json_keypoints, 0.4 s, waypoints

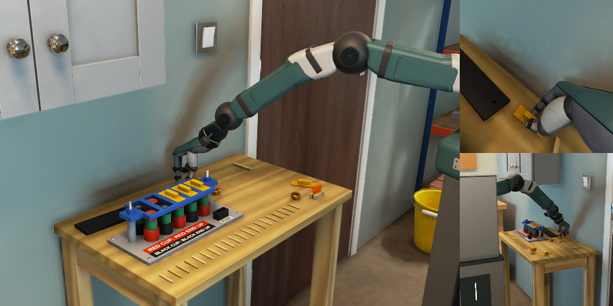R 357 -701 19, 19 2 -98, 12 -99 1, 2, tips 16 34 125, 16 57 126, 6 43 70. Base. Camera 1309 296 628, -71 -61 -35, -66 75 2
{"arm": {"points": [334.3, -703.3, 136.7, 356.0, -690.7, 18.9, 358.6, -712.3, 19.0], "thumb": [15.7, 33.6, 124.7], "index": [15.7, 57.4, 126.4], "middle": [6.4, 43.3, 70.1]}, "base": [0.0, 0.0, 0.000]}

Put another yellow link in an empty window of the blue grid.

{"arm": {"points": [367.5, -695.5, 138.2, 354.9, -692.3, 18.5, 364.4, -709.8, 18.7], "thumb": [15.4, 42.1, 122.6], "index": [16.9, 48.5, 123.0], "middle": [6.5, 43.4, 66.0]}, "base": [-0.2, 0.0, 0.000]}
